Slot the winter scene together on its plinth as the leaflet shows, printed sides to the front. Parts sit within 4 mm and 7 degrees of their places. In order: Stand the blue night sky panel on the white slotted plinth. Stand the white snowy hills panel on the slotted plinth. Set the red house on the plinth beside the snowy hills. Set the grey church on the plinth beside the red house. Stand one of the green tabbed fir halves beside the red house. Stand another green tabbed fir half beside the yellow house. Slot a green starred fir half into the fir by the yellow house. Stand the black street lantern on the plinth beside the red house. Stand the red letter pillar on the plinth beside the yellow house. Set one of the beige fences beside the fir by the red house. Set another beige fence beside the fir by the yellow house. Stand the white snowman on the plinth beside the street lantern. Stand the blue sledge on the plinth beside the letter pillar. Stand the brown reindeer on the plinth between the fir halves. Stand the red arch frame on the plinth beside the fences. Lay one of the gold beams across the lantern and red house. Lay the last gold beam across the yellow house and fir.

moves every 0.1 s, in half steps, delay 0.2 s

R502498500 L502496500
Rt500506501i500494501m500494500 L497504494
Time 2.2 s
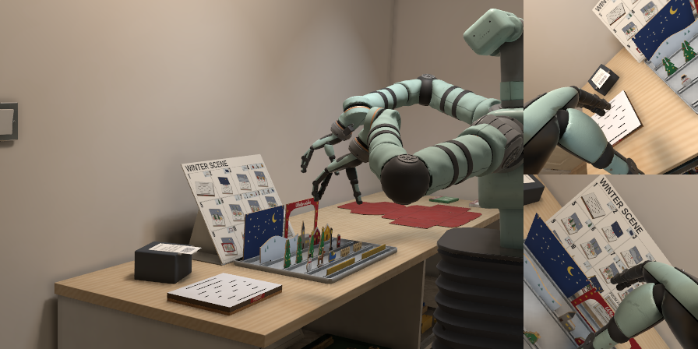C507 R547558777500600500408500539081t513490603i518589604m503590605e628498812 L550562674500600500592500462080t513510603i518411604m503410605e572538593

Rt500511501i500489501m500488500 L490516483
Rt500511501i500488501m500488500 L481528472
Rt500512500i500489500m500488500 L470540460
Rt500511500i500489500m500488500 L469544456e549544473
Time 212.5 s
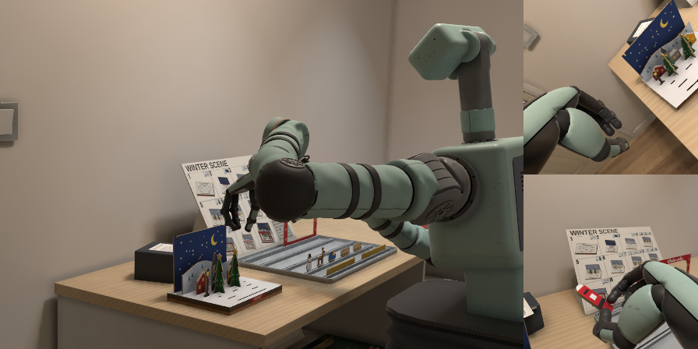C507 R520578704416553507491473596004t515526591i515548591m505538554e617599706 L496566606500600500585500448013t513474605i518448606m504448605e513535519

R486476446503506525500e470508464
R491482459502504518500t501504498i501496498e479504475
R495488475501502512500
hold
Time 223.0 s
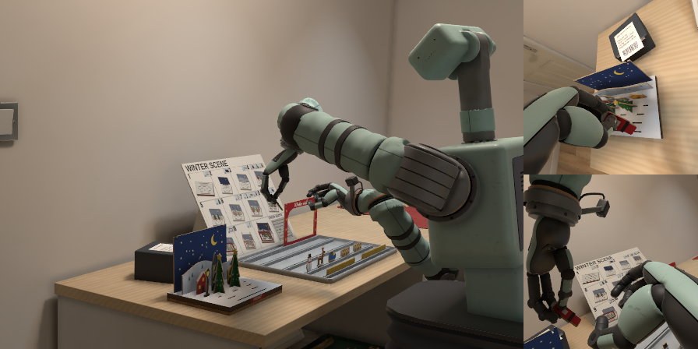C507 R532565690407536512500468595018t514518591i514560592m505536562e619604698 L518565687527596492595475520000t518446594i518438605m503438605e525517620

R510492549507484471500e518468556
R513490542509482471500
R512492534510482469500
R513492530510484469500
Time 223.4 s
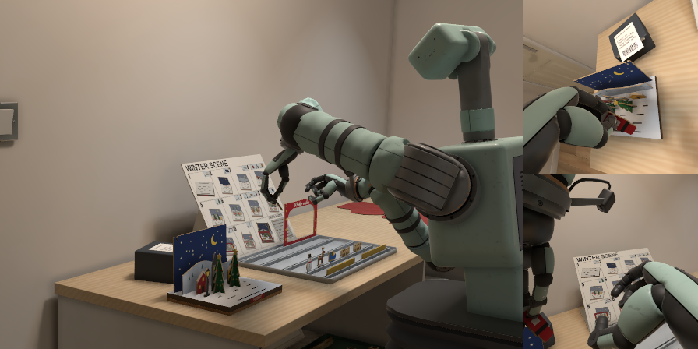C507 R534565702416553503482465592018t514518591i514560592m505536562e623597711 L518565687527596492595475520000t518446594i518438605m503438605e525517620

R515492526509484471500
R517492524507482471500
R518492522508482469500e510460539
R520494520508482469500e508456539
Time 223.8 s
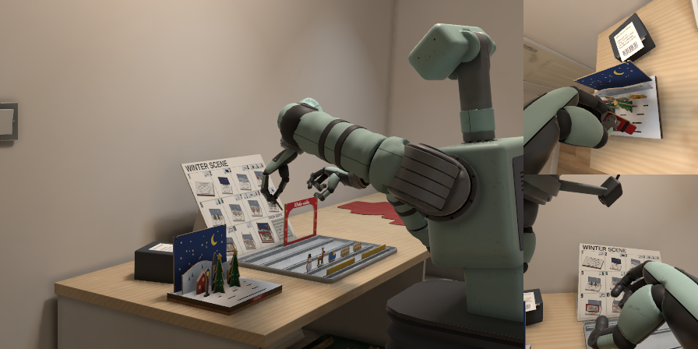C507 R536564708428569498464465586018t514518591i514560592m505536562e624592716 L518565687527596492595475520000t518446594i518438605m503438605e525517620

R520492516509482471500
R522492515509484471500
R525492513508484469500
R527492511508482469500
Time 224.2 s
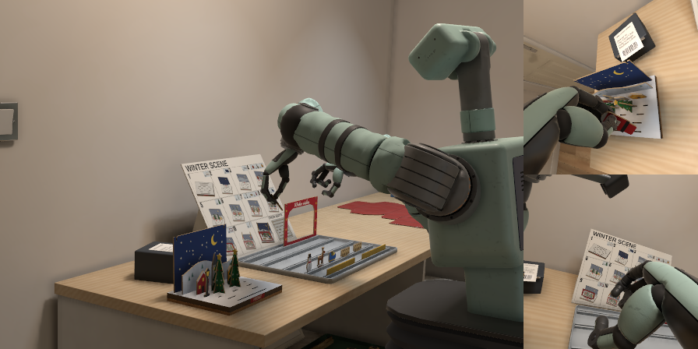C507 R542564713449586494443471577018t514518591i514560592m505536562e626581726 L518565687527596491595475520000t518446594i518438605m503438605e525517620

R529492509507482471500
R534492506507484471500
R536492504509484471500
R540494503509482471500
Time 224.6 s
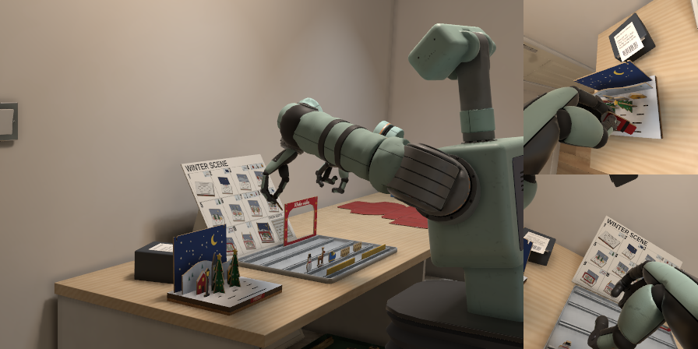C507 R549563716470595494428482567018t514518591i514560592m505536562e630570733 L518565687527596491595475520000t518446594i518438605m503438605e525517620

R549498497507482471500
R551502494505486472500e531462514
R541508495504490480500e524484505
R527512493503494488500
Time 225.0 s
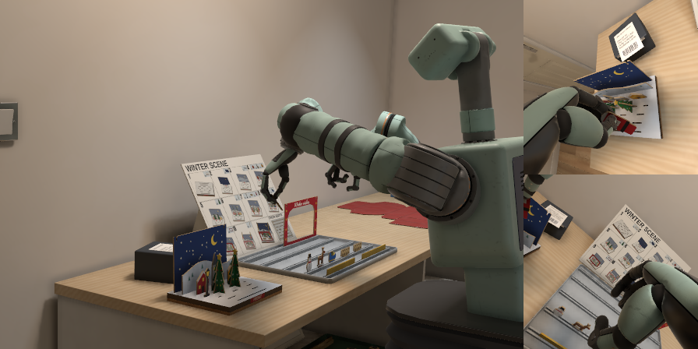C507 R559564717492600498417494556018t514518591i514560592m505536562e636560737 L518565687527596491595475520000t518446594i518438605m503438605e525517620

R515508496
hold
hold
hold
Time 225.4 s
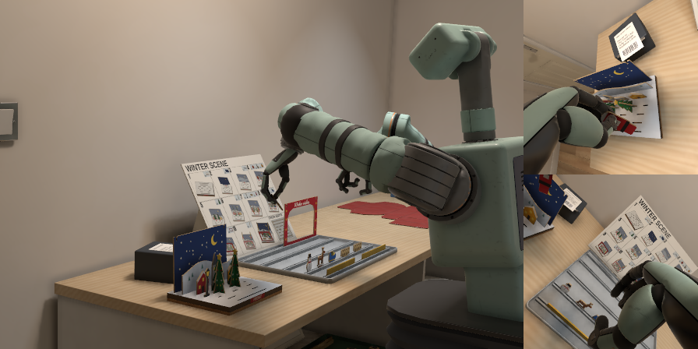C507 R564566717500600500415500553018t514518591i514560592m505536562e639559737 L518565687527596491595475520000t518446594i518438605m503438605e525517620

hold
R500496496
hold
R501498494
hold
R500496496
hold
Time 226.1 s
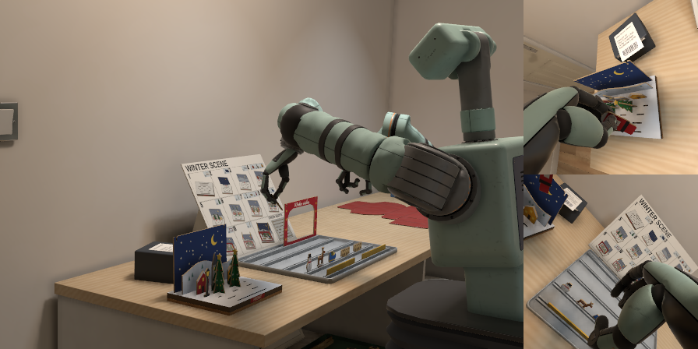C507 R564566716500600500415500553018t514518591i514560592m505536562e639559737 L518565687527596491595475520000t518446594i518438605m503438605e525517620

Ri500501500
Rt500499503i500504504m500500504
Rt500492510i500512511m499504519
Rt500481513i501522512m498524537
Rt501475509i503521508m498544537
Rt499480503i504515502m499544523
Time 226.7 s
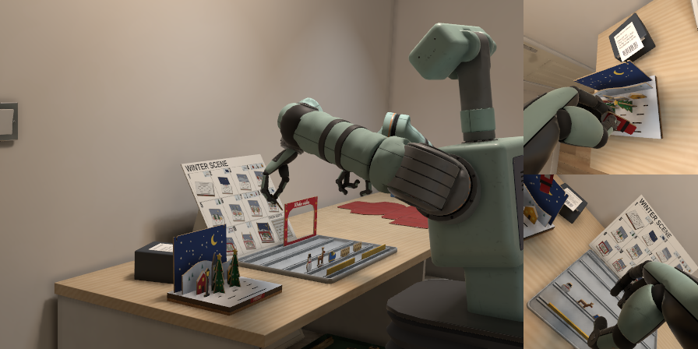C507 R564566716500600500415500553023t514515595i513566597m505536568e639559737 L518565687527596491595475520000t518446594i518438605m503438605e525517620

hold
Rm500516500
hold
L500498496
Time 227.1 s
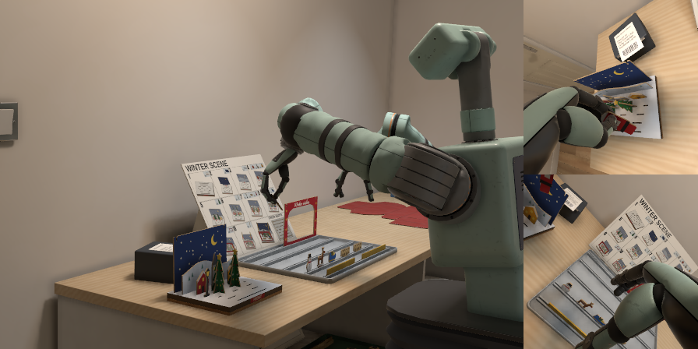C507 R564566716500600500415500553081t514490604i517587605m503583606e639559737 L518565687527596491595475520000t518446594i518438605m503438605e525517620

L496510496499506506500
L489526493501514512500
L483538490502520518500
L483540490501524522500
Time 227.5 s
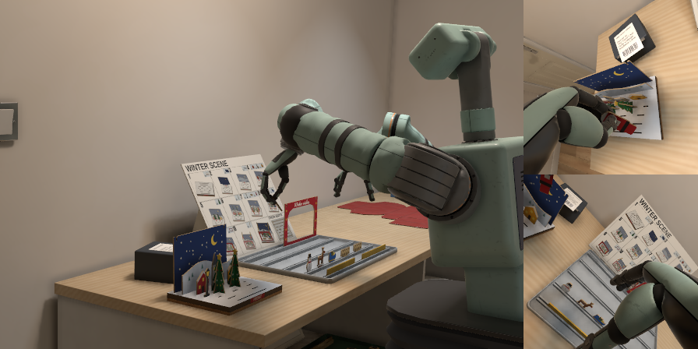C507 R564566716500600500415500553081t513490603i517587605m503589605e639559737 L517567687523597490596479517000t518446594i518438605m503438605e523519619

L483540490501526524500
L487538490499528524500
L487534488499528524500e480540484
L487534488501526524500
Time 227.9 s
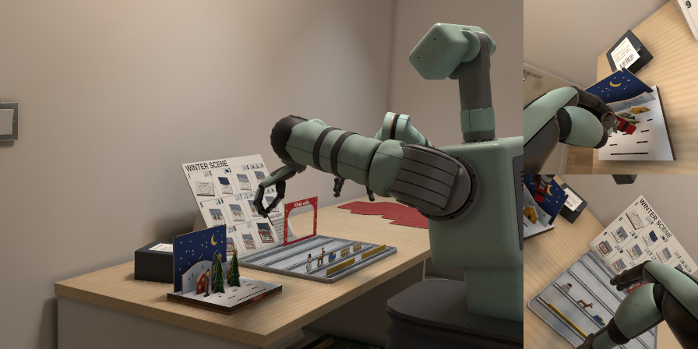C507 R564566716500600500415500553081t513490603i517587605m503589605e639559737 L512576686505599489600495498000t518446594i518438605m503438605e518525616

L487534490501526522500
L485534490501528522500
L485536488501528524500
L485536488501526524500
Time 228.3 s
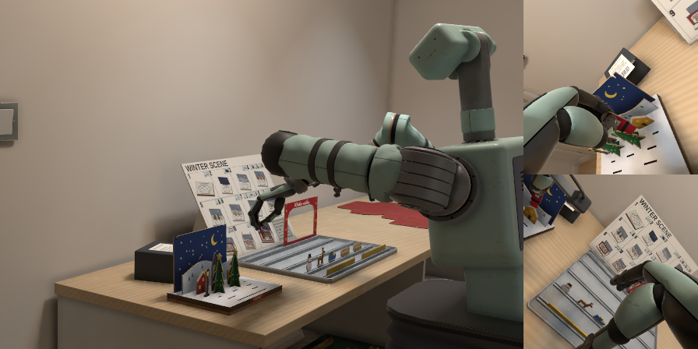C507 R564566716500600500415500553081t513490603i517587605m503589605e639559737 L508584684485598490597513477000t518446594i518438605m503438605e514533612

L483538490501526522500
L481544490501526522500
L481552490502524520500
L481560490502520518500
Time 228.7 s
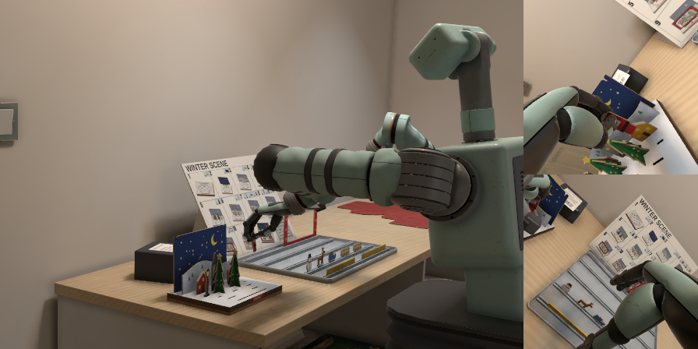C507 R564566716500600500415500553081t513490603i517587605m503589605e639559737 L504593683466594496586530459000t518446594i518438605m503438605e511540607

L487554492501514512500
L494540495501508506500
L498522496
hold
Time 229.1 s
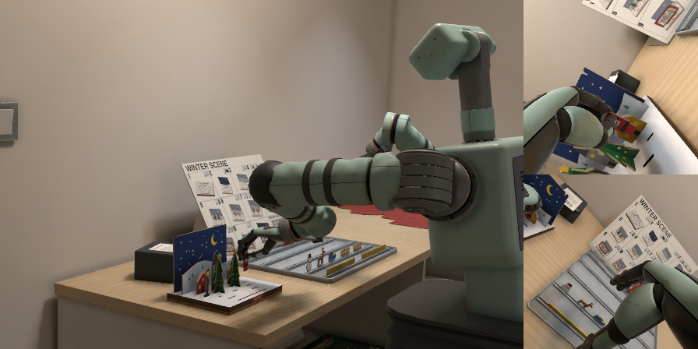C507 R564566716500600500415500553081t513490603i517587605m503589605e639559737 L500606682455589501576539448000t518446594i518438605m503438605e510547605

hold
L502502498e503498506
L502508498
R500496498 L502506498
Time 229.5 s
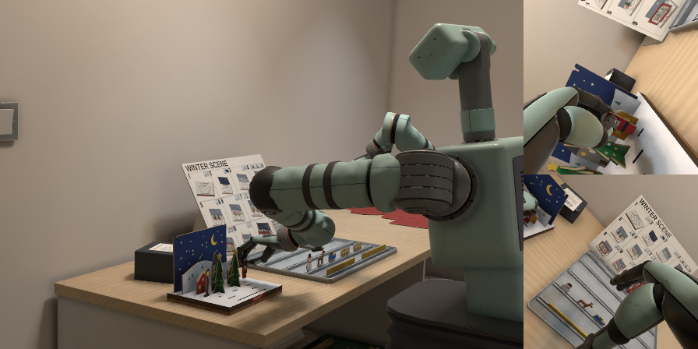C507 R564566716500600500415500553081t513490603i517587605m503589605e639559737 L500608682454589502575540448000t518446594i518438605m503438605e510548605

L502502498
L500502498
L500502498
L502502498
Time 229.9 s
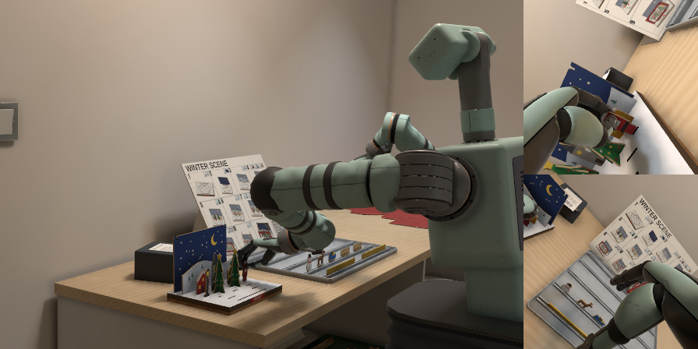C507 R564566716500600500415500553081t513490603i517587605m503589605e639559737 L500610682454589502575540448000t518446594i518438605m503438605e511548605

L502504496
hold
hold
hold
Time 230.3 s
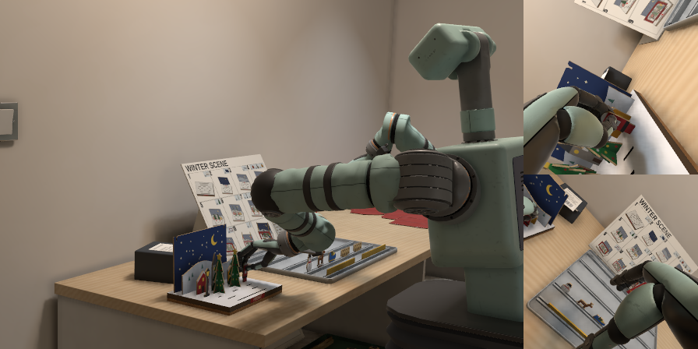C507 R564566716500600500415500553081t513490603i517587605m503589605e639559737 L500611682454589502575540448000t518446594i518438605m503438605e511549605

L500502498
L500508498502500500500
L500508496
L500506496
hold
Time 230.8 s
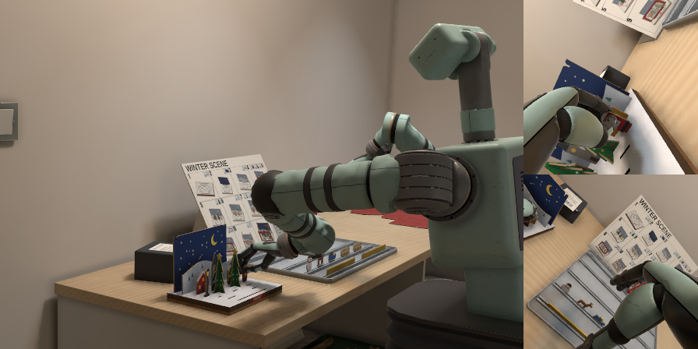C507 R564566716500600500415500553081t513490603i517587605m503589605e639559737 L500612682454589502575540448000t518446594i518438605m503438605e511550606

hold
hold
Lt500510506i500499500m500496500
Lt500516508i500498500
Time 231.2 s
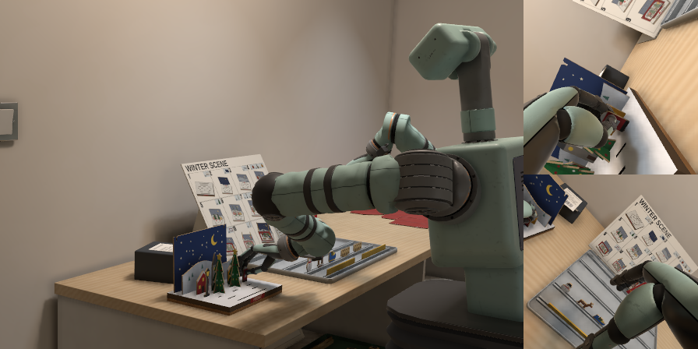C507 R564566716500600500415500553081t513490603i517587605m503589605e639559737 L500613682454589503575540448000t518446594i518437605m503438605e511551605

Lt501516508i500497500
Lt500509504i500498500
Lt499499500i500500501
Lt499494498i500501500
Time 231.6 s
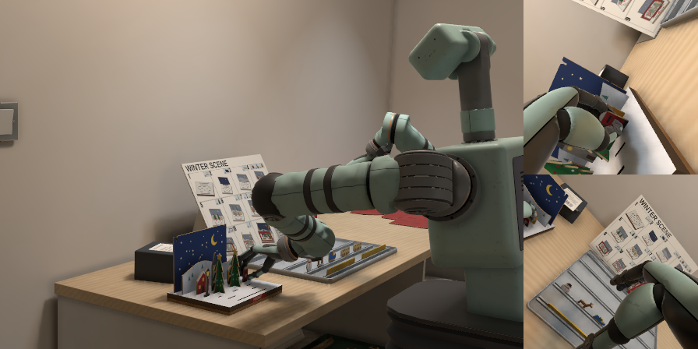C507 R564566716500600500415500553081t513490603i517587605m503589605e639559737 L500614682454589503575540448010t518458601i518436605m503435605e511551605

hold
L500498498
hold
Lt499499499
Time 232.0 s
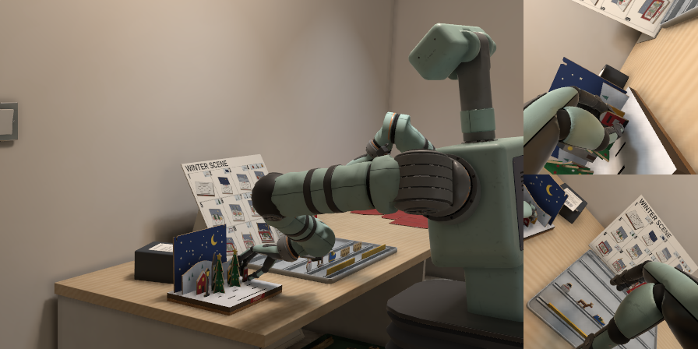C507 R564566716500600500415500553081t513490603i517587605m503589605e639559737 L500613682454589503575540448008t518456600i518436605m503435605e511551605

hold
hold
L500476496
L500452496e492470497
L502434496e489458495
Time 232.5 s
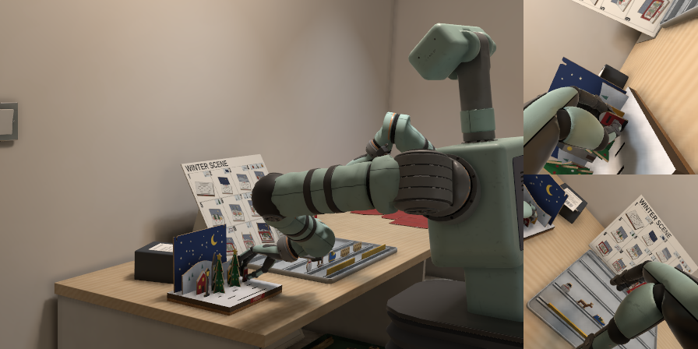C507 R564566716500600500415500553081t513490603i517587605m503589605e639559737 L500612682454589503575540448007t517455599i518436605m503435605e511550605

L499422490e487456490
L491428473498496498500e481458476
L483440452498492496500e478462463
L478454431496488496500e474468449
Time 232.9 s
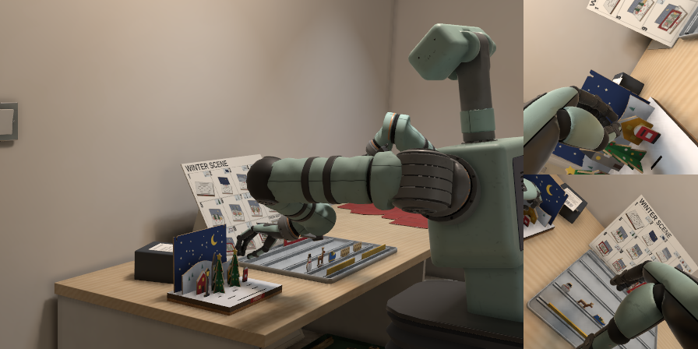C507 R564566716500600500415500553081t513490603i517587605m503589605e639559738 L499597679455589502576540449007t517455599i518436605m503435605e507540602

L471462416495484493500e475470441
L468470410495482493500e477472437
L468472410495480493500
L470472410493478491500
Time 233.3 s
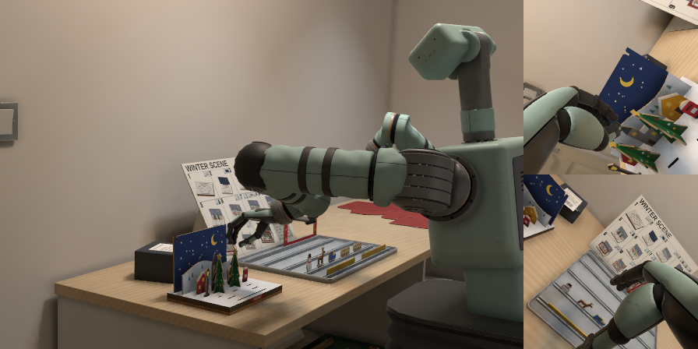C507 R564566716500600500415500553081t513490603i517587605m503589605e639559737 L493589662459591496583535456007t517455599i518436605m503435605e502533588

L468470412493476489500
L468472412493476489500
L468472410491474489500
L468472410491474489500
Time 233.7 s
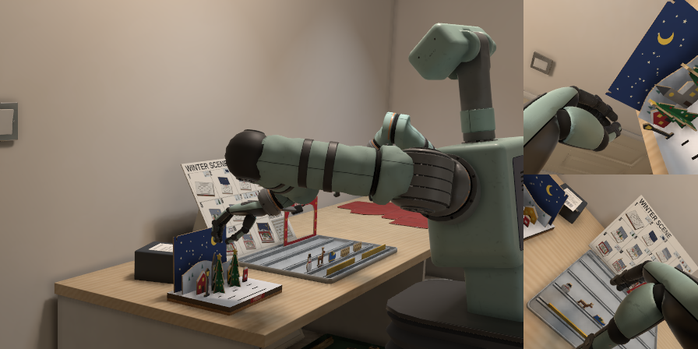C507 R564566716500600500415500553081t513490603i517587605m503589605e639559737 L487584645466593487590528467007t517455599i518436605m503435605e499528577

L468472410491474489500
L468472410493474489500
L468472410493476489500
L468472412491476489500
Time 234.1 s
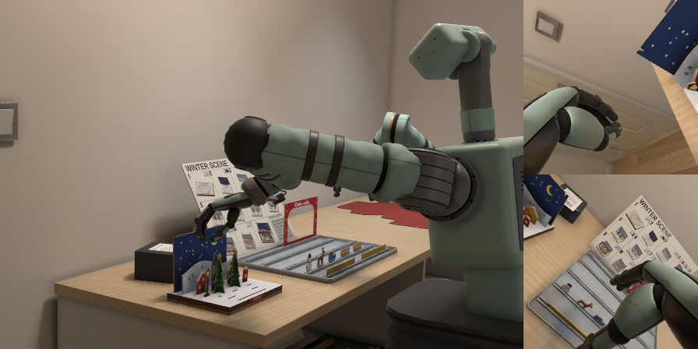C507 R564566716500600500415500553081t513490603i517587605m503589605e639559737 L481578626477594476597519483007t517455599i518436605m503434605e499522562

L468470412493476491500
L468470410493476491500
L468472410493478491500
L470472412493480491500
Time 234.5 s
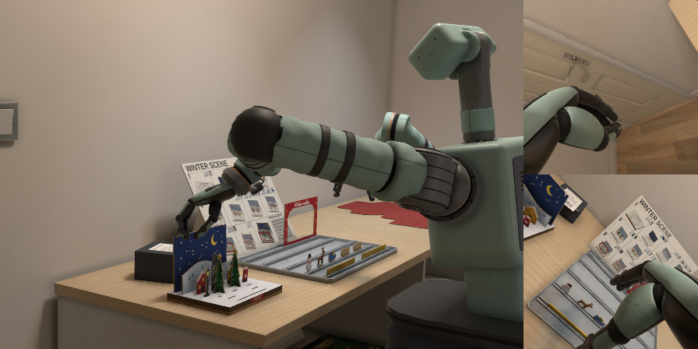C507 R564566716500600500415500553081t513490603i517587605m503589605e639559737 L473572604491594468599510502007t517455599i518436605m503434605e504516544

L470472412495482493500
L473474418494486495500
L476476427496488496500
L482482446496492496500
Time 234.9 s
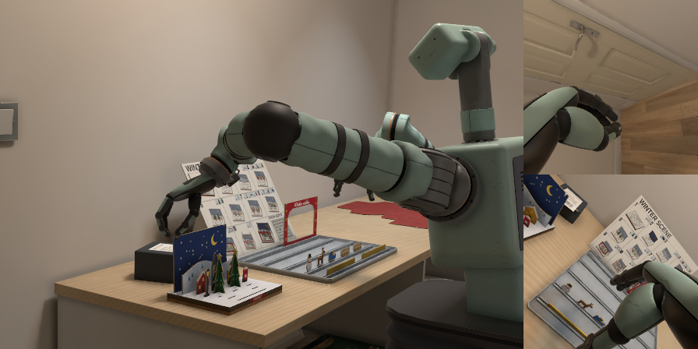C507 R564566716500600500415500553081t513490603i517587605m503589605e639559737 L467567587500594465599505514007t517455599i518436605m503434605e508514535

L490486465498494498500
L496492481
hold
hold
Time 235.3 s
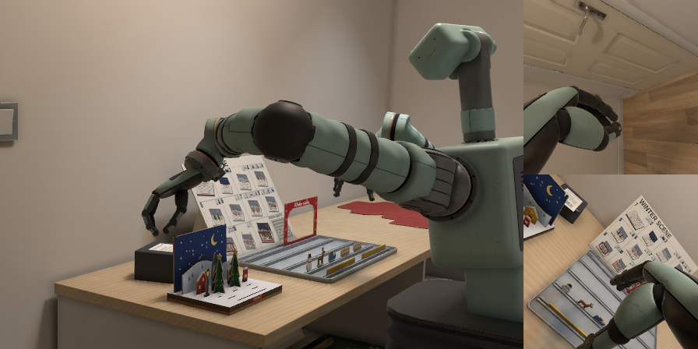C507 R564566716500600500415500553081t513490603i517587605m503589605e639559737 L463564576505593464598503519007t517455599i518436605m503434605e512514527

L502496500
hold
hold
L502496500
L502496502
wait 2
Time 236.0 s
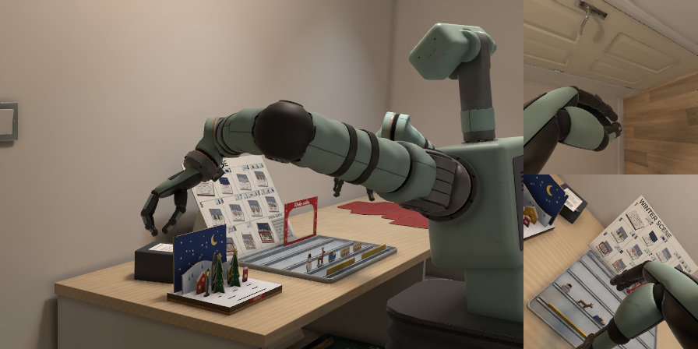C507 R564566716500600500415500553081t513490603i517587605m503589605e639559737 L463564576504593463598503519007t517455599i518436605m503434605e512514527

hold
Rt499510501i500495500m500494500 Lt496529505i500502500m500503500
Rt499515501i500489500m500489500 Lt496533505i500496500m500498500
Rt500515501m500488500 Lt497535504i500490500m500491500
Rt500512500i501494499m500488500 Lt499527501i500485500m500485500
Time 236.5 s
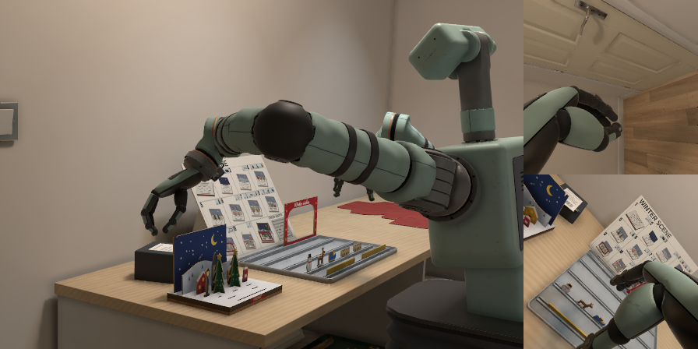C507 R564566716500600500415500553077t513495604i517583606m503586605e639559737 L463563576504593463598503519018t515467603i518436605m503436605e512514527

Rt500512500i501493499m500488500 Lt500522500i500483500m500483500
Rt500513500i500489500m500488500 Lt500519498i500486500m500483500
Rt500512500i500488500m500488500
Rt500510500i500488500m500488500 Li500495499
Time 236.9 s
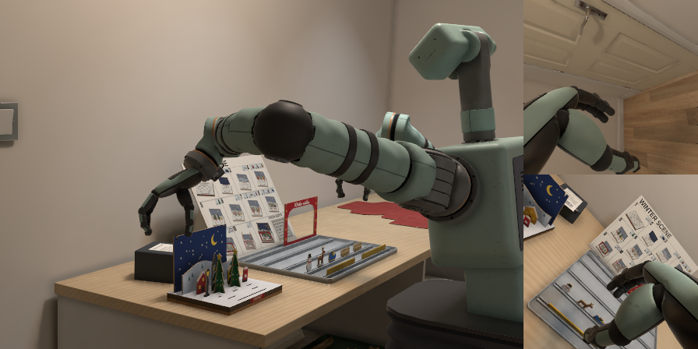C507 R564566716500600500415500553047t513511605i518572605m503570605e639559737 L463563576504593463598503519070t513502605i518418605m503419606e512514527

Rt500510500i500488500m500488500
Rt500501500i500498500m500499500
Rt500506498i500496499m500498499
Rt500503500i500495500m500496500
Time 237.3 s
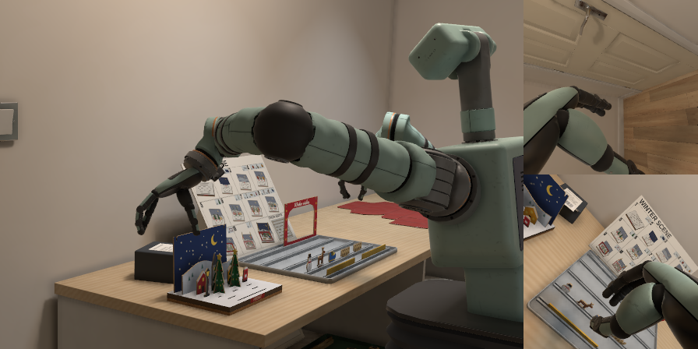C507 R564566716500600500415500553020t513524605i518557606m503556605e639559737 L463563576504593463598503519080t513510603i518411604m503410605e512514527

Rt500504499i500496499m500497499
Rt501506498i500495499m500497499
Rt500499500i500499500m501500500
Rt500502500i500498500m500499500
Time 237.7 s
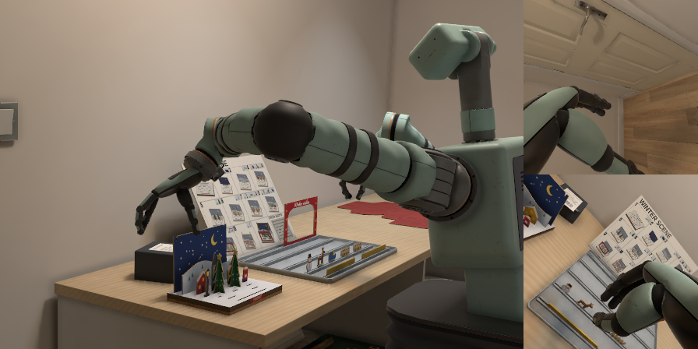C507 R564566716500600500415500553015t513527604i518554605m503554605e639559737 L463563576504593463598503519080t513510603i518411604m503410605e512514527

Rt500505499i500496499m500497500
Rt500498500i500501500m500501500
Rt500502500i500498500m500499500
Rt499495501i500502501
Rm500499501
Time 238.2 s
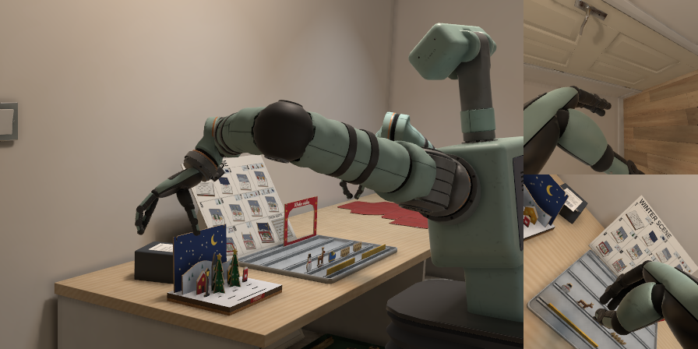C507 R564566716500600500415500553009t513530603i518550605m503553605e639559737 L463563576504593463598503519080t513510603i518411604m503410605e512514527

Rt500497501
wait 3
R504498500
hold
R502498500
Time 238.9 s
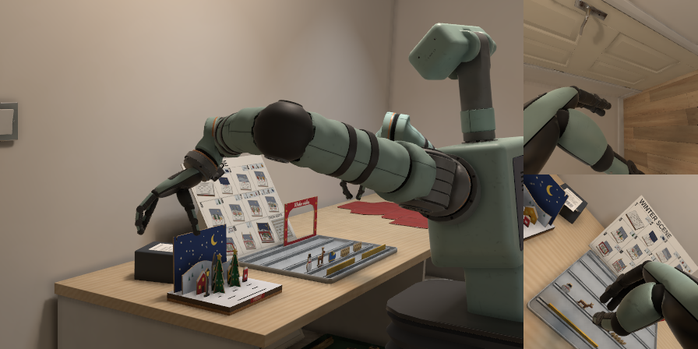C507 R564566716500600500415500553013t513527604i518552605m503552606e639559737 L463563576504593463598503519080t513510603i518411604m503410605e512514527

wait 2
B500501500
B500509500
L502498498 B500523500
B500533500
